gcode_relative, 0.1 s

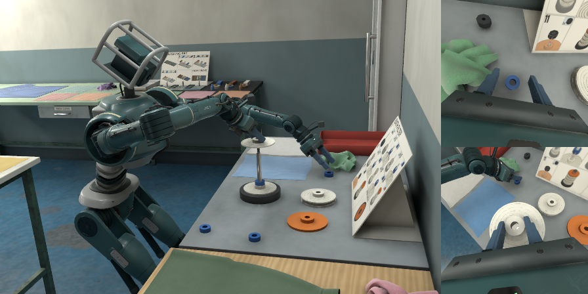R 498 9 223, 46 53 -71, 76 -65 1, 39. L 733 233 54, 69 -18 -70, -25 -97 0, 62. Base. Camera 823 -1546 712, -27 91 -31, 96 27 -6

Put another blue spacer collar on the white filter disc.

T1 G91 G1 X0.0 Y-0.4 Z-0.6 A0.0 B0.0 C0.0 S35.4
T2 G91 G1 X0.1 Y0.0 Z-1.3
